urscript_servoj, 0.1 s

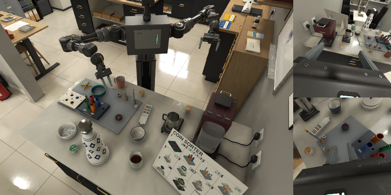R joints 87 73 -80 136 -57 -20 -62, 499 -316 182, 63 32 -71, 47 -88 1, 30. L joints 80 128 -61 144 -24 16 -79, 338 432 361, 84 -41 -36, -46 -88 -8, 110. Torso joints 803. Base. Camera 1453 -108 1090, -67 5 -74, 8 100 0
servoj([1.5103, 1.2800, -1.3958, 2.3667, -0.9965, -0.3577, -1.0785]) # right
rq_move(185) # right
servoj([1.3892, 2.2351, -1.0680, 2.5107, -0.4275, 0.2783, -1.3761]) # left
rq_move(0) # left
set_torso([0.803])
set_base([0.000, 0.000, 0.0000])

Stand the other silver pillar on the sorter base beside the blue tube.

servoj([1.4664, 1.1761, -1.3883, 2.3768, -0.9570, -0.3522, -1.1432]) # right
set_base([0.000, 0.000, 0.0001])
